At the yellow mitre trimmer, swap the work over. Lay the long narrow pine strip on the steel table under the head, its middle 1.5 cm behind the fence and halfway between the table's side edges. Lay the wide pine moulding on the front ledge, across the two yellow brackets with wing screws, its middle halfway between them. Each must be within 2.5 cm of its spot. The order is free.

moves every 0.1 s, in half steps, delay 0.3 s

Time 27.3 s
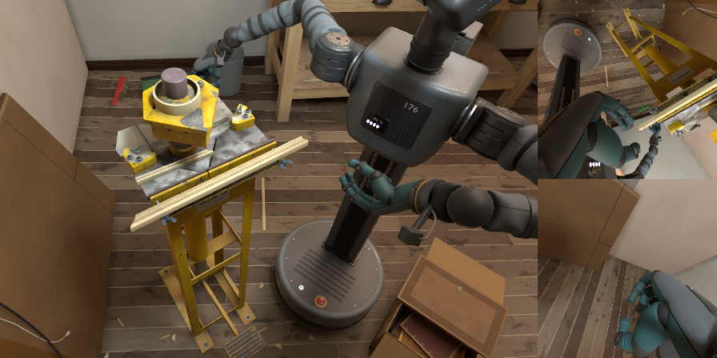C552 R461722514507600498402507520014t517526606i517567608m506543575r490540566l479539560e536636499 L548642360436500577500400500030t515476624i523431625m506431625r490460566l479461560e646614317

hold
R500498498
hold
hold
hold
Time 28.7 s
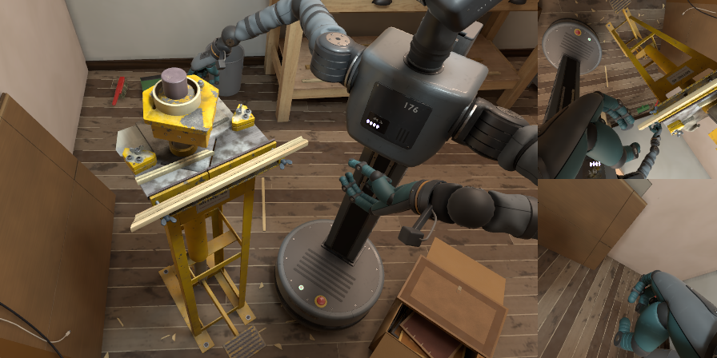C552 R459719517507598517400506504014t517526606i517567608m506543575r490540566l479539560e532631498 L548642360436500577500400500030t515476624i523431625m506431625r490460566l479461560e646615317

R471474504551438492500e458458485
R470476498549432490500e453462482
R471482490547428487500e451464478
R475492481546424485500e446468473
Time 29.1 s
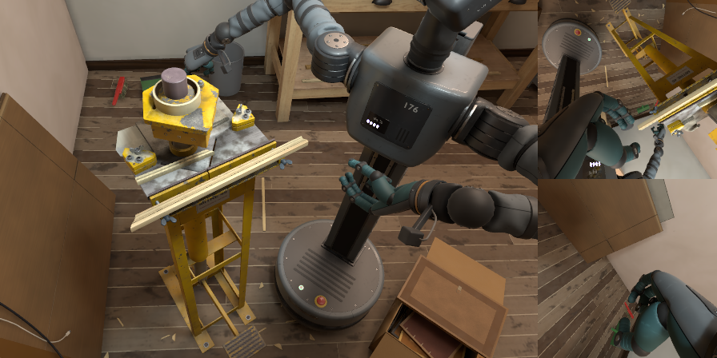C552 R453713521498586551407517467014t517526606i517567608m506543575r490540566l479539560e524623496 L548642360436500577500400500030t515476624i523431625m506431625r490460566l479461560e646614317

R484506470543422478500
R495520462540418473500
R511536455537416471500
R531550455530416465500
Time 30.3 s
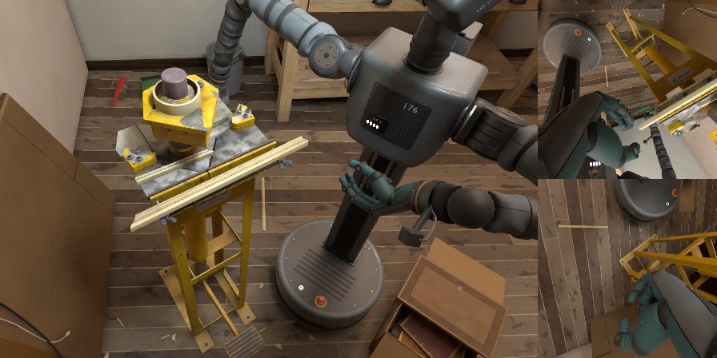C552 R469733501443577529563563455014t517526606i517567608m506543575r490540566l479539560e494621477 L548642360436500577500400500030t515476624i523431625m506431625r490460566l479461560e646614317

R624510515495462454500
R613502517494470458500
R599494516493478462500
R581490514494482468500
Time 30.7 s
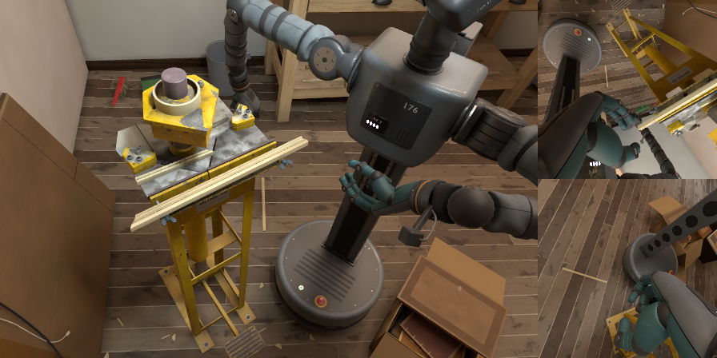C552 R499740502470595509594531484014t517526606i517567608m506543575r490540566l479539560e491627474 L548642360436500577500400500030t515476624i523431625m506431625r490460566l479461560e646614317

R561490512495486476500
R541494508497492485500
R522496504500496492500
hold
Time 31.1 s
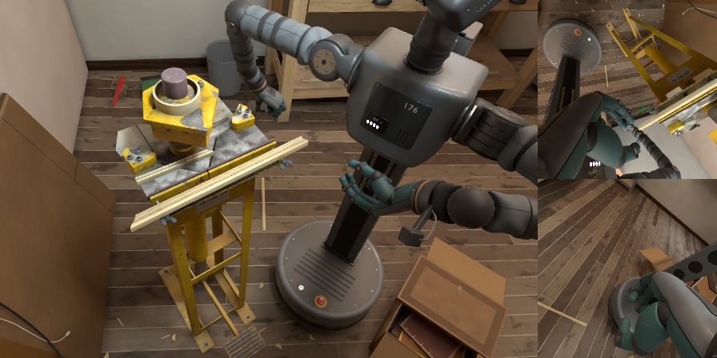C552 R520739505495600501600505500014t517526606i517567608m506543575r490540566l479539560e491632473 L548642360436500577500400500030t515476624i523431625m506431625r490460566l479461560e646614317

hold
hold
R502500500
hold
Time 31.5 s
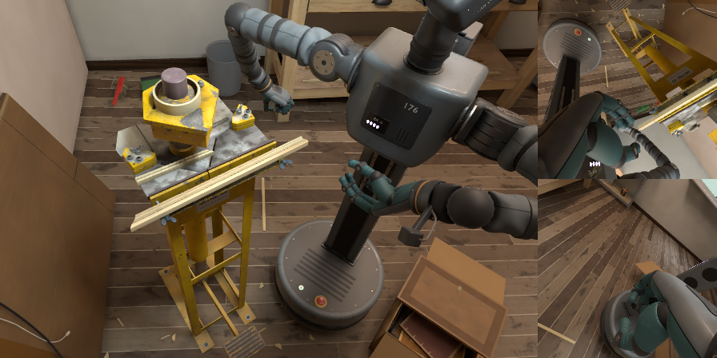C552 R524739505501600500600499503014t517526606i517567608m506543575r490540566l479539560e491633473 L548642360436500577500400500030t515476624i523431625m506431625r490460566l479461560e646614317

R502502500 L504502501
R502506500e500508500 L504506501e500508500
R502512500e500514500 L504512501e500516500
R502520500e500520500 L504520501e500522500
R502526500e500526500 L504526501e500526500
R502532500e500532500 L502532500e500532500
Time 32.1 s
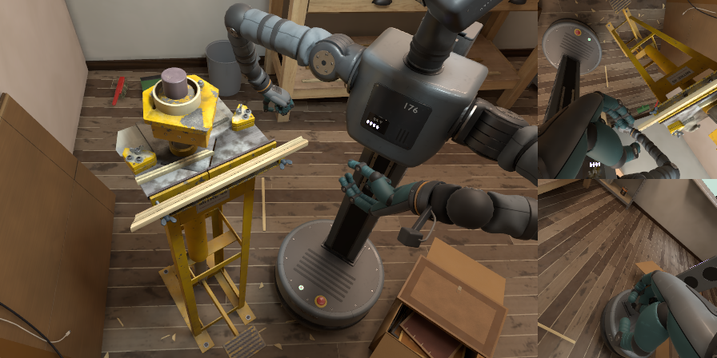C552 R524740506501600500600499503014t517526606i517567608m506543575r490540566l479539560e491635473 L548643360436500577500400500030t515476624i523431625m506431625r490460566l479461560e646616317

R502538500e500538500 L502538500e500538500
R502542500e500544500 L504542501e500542500
R504548501e500550498 L504546501e500542500
R502548500e500550498 L504548499e500542500
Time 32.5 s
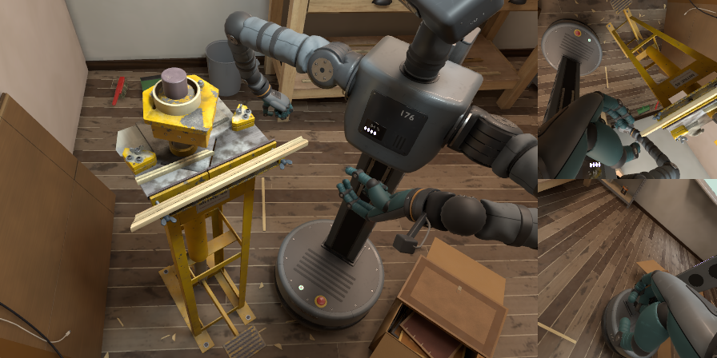C552 R524747505500600500600500503014t517526606i517567608m506543575r490540566l479539560e490642473 L548650360436500577500400500030t515476624i523431625m506431625r490460566l479461560e646623317

R502540502e500542500 L504542501e500540500
R502540500e500540500 L504540501e500540500
R502540500e500540500 L504538501e498540500
R502536500e500538500 L502536500e498538500
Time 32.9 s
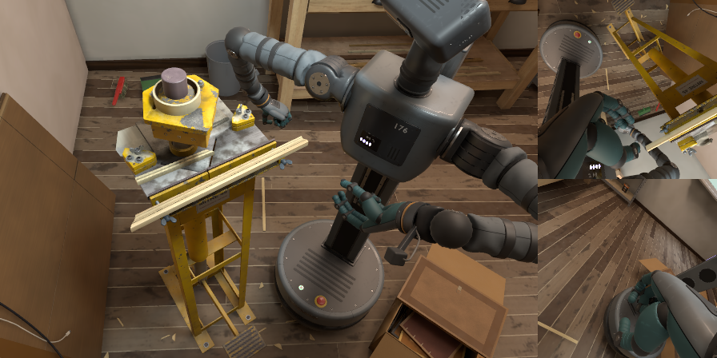C552 R524757506500600500600500503014t517526606i517567608m506543575r490540566l479539560e490652472 L548660360436500577500400500030t515476624i523431625m506431625r490460566l479461560e646633317

R502536500e500538500 L502538500e498538500
R502536500e500536500 L504538501e500538500
R502536500e500536500 L504536501e500536500
R502536500e500536500 L504534501e500536500
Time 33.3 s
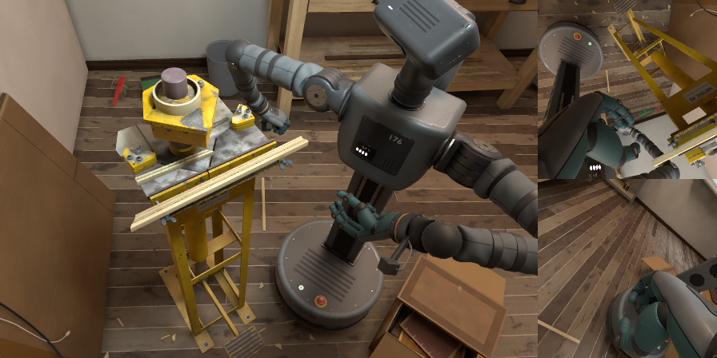C552 R524765506500600500600500503014t517526606i517567608m506543575r490540566l479539560e490661472 L548668360436500577500400500030t515476624i523431625m506431625r490460566l479461560e646641317

R502536500e500536500 L502536500e498536500
R502536500e500536500 L502536500e498536500
R502532500e500534500 L502532500e500536500
R502534500e500534500 L504534501e500536500
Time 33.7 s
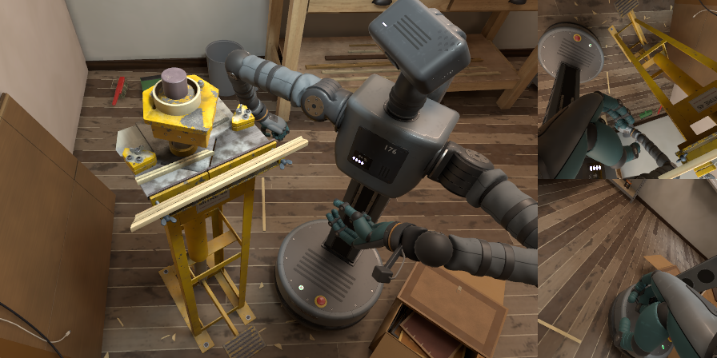C552 R524774506500600500600500503014t517526606i517567608m506543575r490540566l479539560e490669472 L548677360436500577500400500030t515476624i523431625m506431625r490460566l479461560e646649317

R502534500e500534502 L504534499e500534500
R502534500e500536500 L502536500e500534500
R502536500e500538500 L502536500e498536500
R502536500e500536500 L504534501e500536500
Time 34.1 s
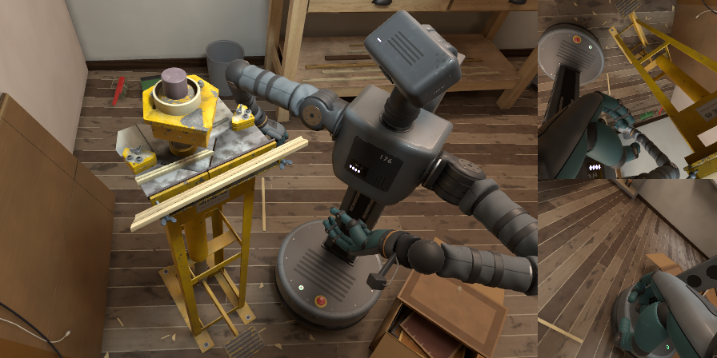C552 R524782506500600500600500503014t517526606i517567608m506543575r490540566l479539560e491677472 L548685360437500577500400500030t515476624i523431625m506431625r490460566l479461560e646657317

R502532500e500532502 L504532501e500534500
R500534500e500534500 L504534501e500534500
R502534500e500534500 L502534500e498534500
R502534500e500534500 L502534500e498534500
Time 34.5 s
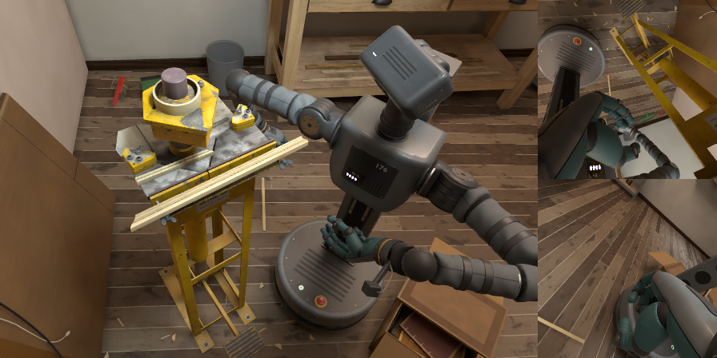C552 R524789506500600500600500503014t517526606i517567608m506543575r490540566l479539560e491685472 L548692360436500577500400500030t515476624i523431625m506431625r490460566l479461560e646665317

R502532500e500532500 L502532500e500534500
R502534500e500534500 L502534500e500534500
R502536500e500536500 L504536501e500536500
R502534500e500534500 L504534501e500534500
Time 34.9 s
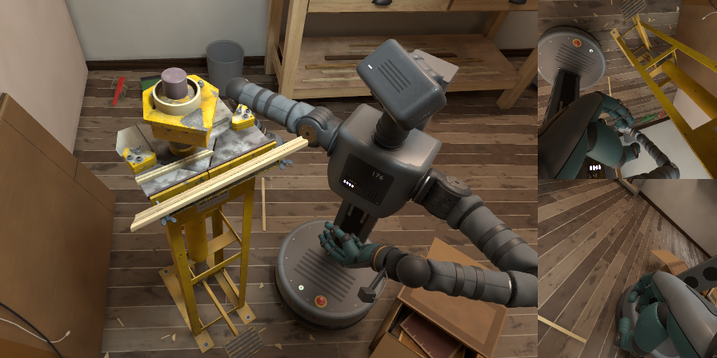C552 R524797506500600500600500503014t517526606i517567608m506543575r490540566l479539560e491693472 L548700360436500577500400500030t515476624i523431625m506431625r490460566l479461560e646673317

R502530500e500530500 L502530500e500532500
R500532500e500532500 L502532500e500534500
R500534500e500534500 L502534500e500536500
R502538500e500538500 L504538501e500536500
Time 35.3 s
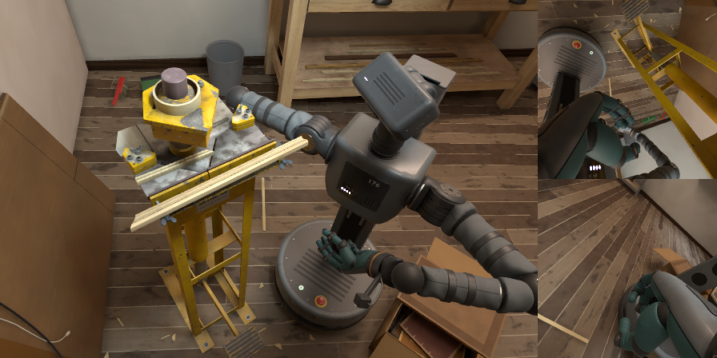C552 R524805506500600500600500503014t517526606i517567608m506543575r490540566l479539560e491700472 L548708360436500577500400500030t515476624i523431625m506431625r490460566l479461560e646680317

R502534500e500534500 L504534501e500534500
R502530500e500532500 L502532500e500532500
R502534500e500534500 L502534500e500534500
R502538500e500538500 L502536500e500536500
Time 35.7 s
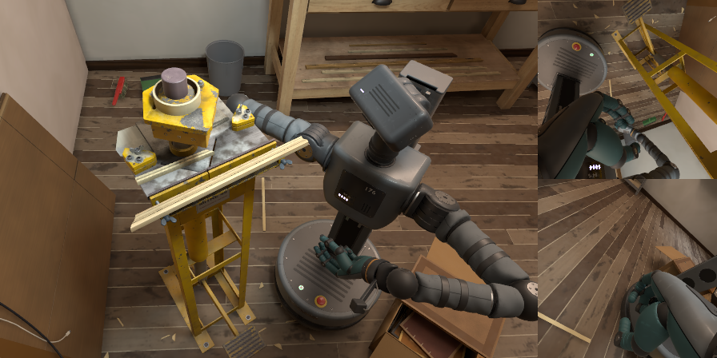C552 R524813506500600500600500503014t517526606i517567608m506543575r490540566l479539560e491708472 L548716360436500577500400500030t515476624i523431625m506431625r490460566l479461560e646688317

R502536500e500538500 L502536500e500538500
R500536498e500538500 L502538500e500538500
R500538500e500538500 L504538501e500538500
R502534500e500534500 L504534501e500534500
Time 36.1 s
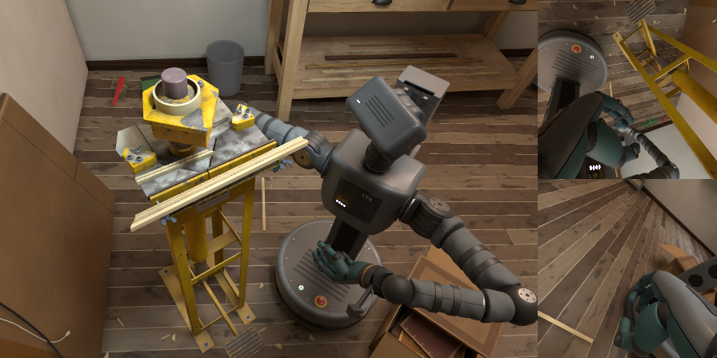C552 R524820506500600500600500503014t517526606i517567608m506543575r490540566l479539560e491716472 L548723360436500577500400500030t515476624i523431625m506431625r490460566l479461560e646696317

R502530500e500532500 L502532500e500532500
R500532500e500532500 L502532498e500534500
R500534500e500534500 L502532498e500534500
R502532500e500534500 L502532500e500532500
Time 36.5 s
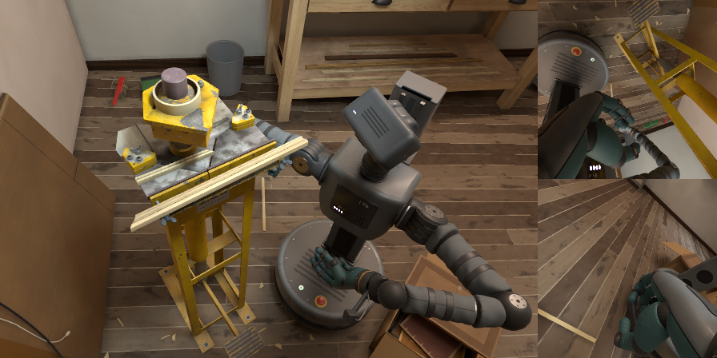C552 R524828506500600500600500503014t517526606i517567608m506543575r490540566l479539560e490724472 L548731360436500577500400500030t515476624i523431625m506431625r490460566l479461560e646704317

R502530500e500530500 L502530500e500530500
R502524500e500524502 L502524500e500528502
R502516500e502514502 L502516500e500524502
R500510500 L502508500
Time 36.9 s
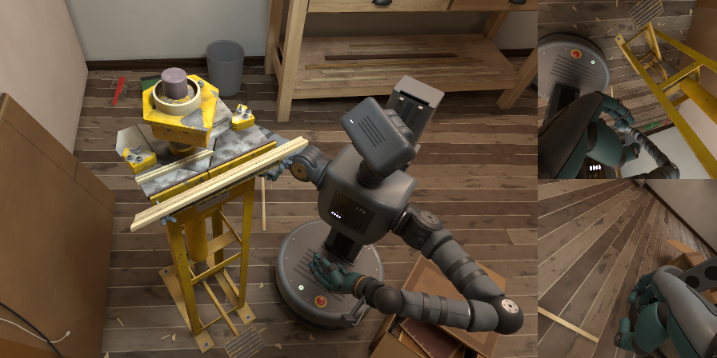C552 R524835505500600500600500503014t517526606i517567608m506543575r490540566l479539560e491731472 L548738360436500577500400500030t515476624i523431625m506431625r490460566l479461560e646711317

hold
L502502500
hold
hold
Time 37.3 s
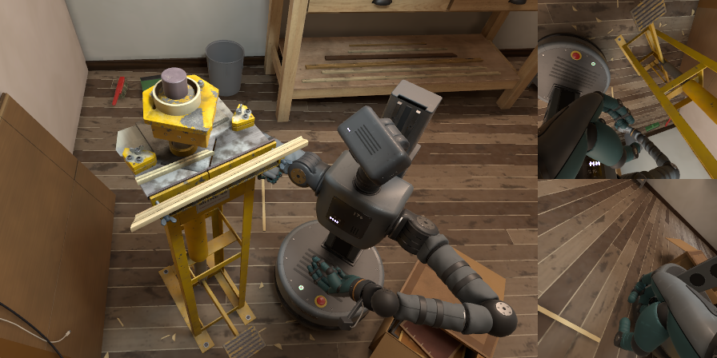C552 R524838506500600500600500503014t517526606i517567608m506543575r490540566l479539560e491733473 L548741360436500577500400500030t515476624i523431625m506431625r490460566l479461560e646714317

hold
R502502500 L502504500
R502510500e500510500 L502512500e500514500
R500522500e500522500 L504522501e500526500
R500532498e500532500 L504530501e500532500
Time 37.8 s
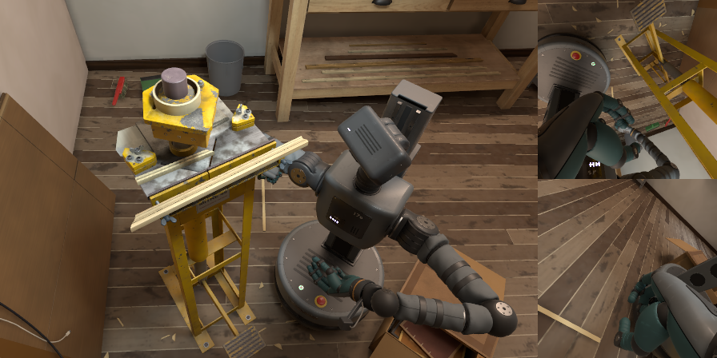C552 R524839506500600500600500503014t517526606i517567608m506543575r490540566l479539560e491733473 L548742360436500577500400500030t515476624i523431625m506431625r490460566l479461560e646714317

R500542500e500542498 L502540500e500536500
R502548500e500550498 L502548500e498542500
R502542500e500544500 L502544500e500540500
R500540500e500540500 L502540500e500540500
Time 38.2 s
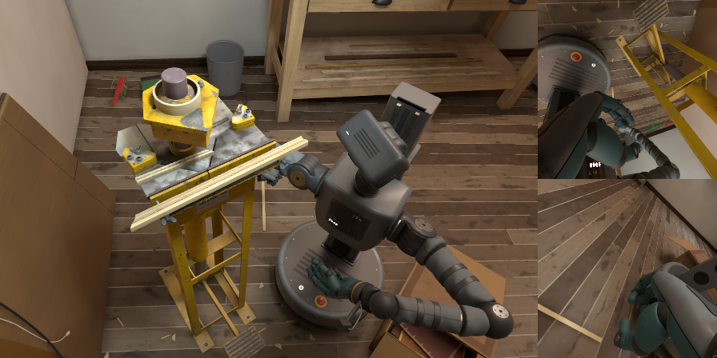C552 R524844505500600500600500503014t517526606i517567608m506543575r490540566l479539560e491740473 L548747360436500577500400500030t515476624i523431625m506431625r490460566l479461560e646721317

R500540500e500542500 L502540500e500540500
R502538500e500538500 L502536500e500538500
R500538500e500538500 L502536500e500538500
R500536500e500538500 L502536500e500538500
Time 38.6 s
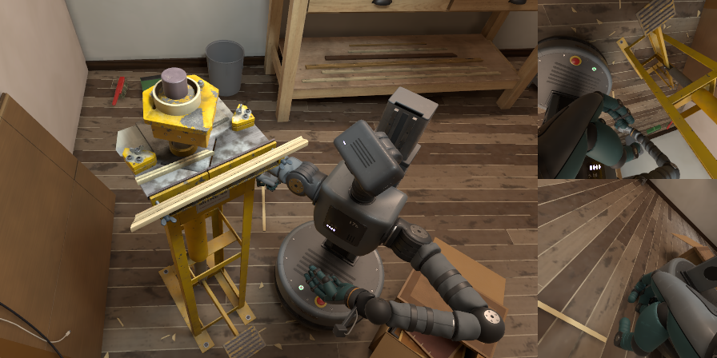C552 R524854505500600500600500503014t517526606i517567608m506543575r490540566l479539560e490750472 L548757360436500577500400500030t515476624i523431625m506431625r490460566l479461560e646730317

R500536500e500536500 L502536500e500538500
R502538500e500538500 L502540500e500538500
R502538500e500538500 L502538500e500538500
R500538500e500538500 L502538500e500538500
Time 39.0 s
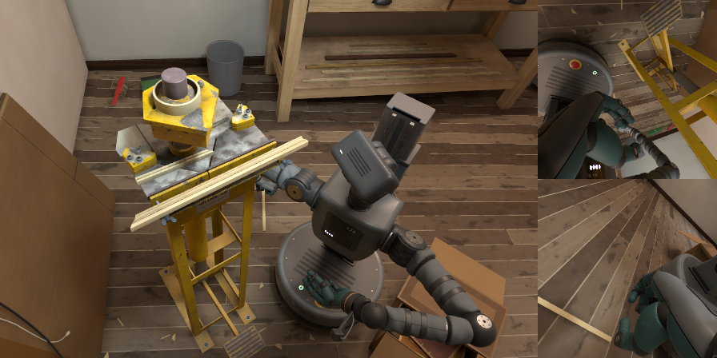C552 R524863505500600500600500503014t517526606i517567608m506543575r490540566l479539560e490758472 L548766360436500577500400500030t515476624i523431625m506431625r490460566l479461560e646739317

R500538500e500540500 L502540500e500540500
R500540500e500540500 L502540500e500540500
R502538500e500538500 L502536500e500540500
R502536500e500538500 L502536500e500538500
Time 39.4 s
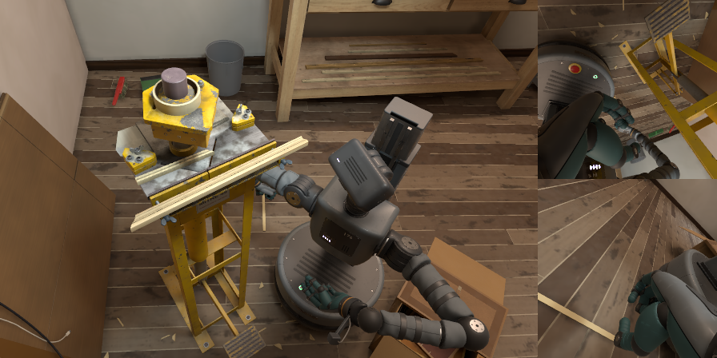C552 R524871506500600500600500503014t517526606i517567608m506543575r490540566l479539560e490767472 L548775360436500577500400500030t515476624i523431625m506431625r490460566l479461560e646747317

R500534500e500536500 L502536500e500536500
R500536500e500536500 L502536500e500536500
R500536500e500536500 L502536500e500536500
R500532500e500534500 L502532500e500534500
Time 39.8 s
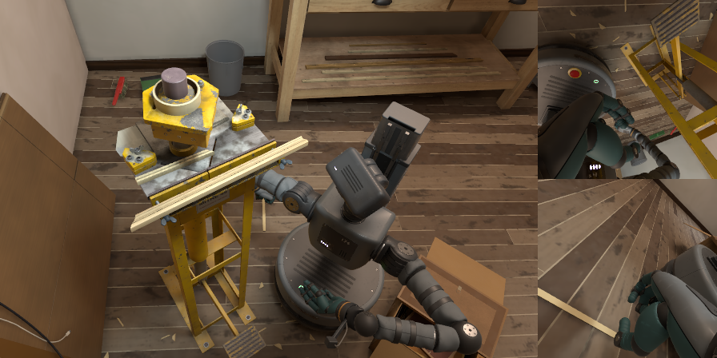C552 R524880506500600500600500503014t517526606i517567608m506543575r490540566l479539560e490775472 L548783360436500577500400500030t515476624i523431625m506431625r490460566l479461560e646756317

R500524500e500524502 L502524500e500530500
R500516500e501514504 L502516500e500522502
hold
hold
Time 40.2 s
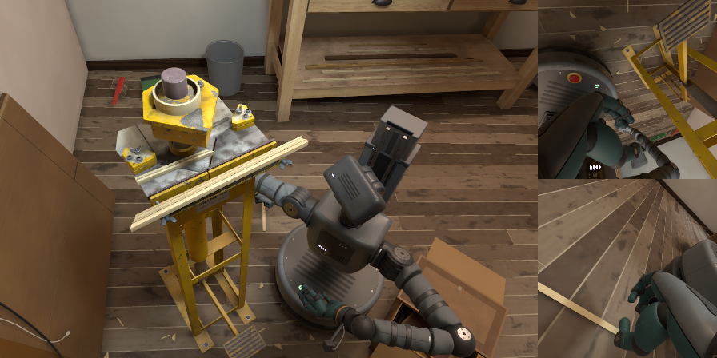C552 R524887506500600500600500503014t517526606i517567608m506543575r490540566l479539560e490782472 L548790360436500577500400500030t515476624i523431625m506431625r490460566l479461560e646763317

hold
hold
hold
R500512500
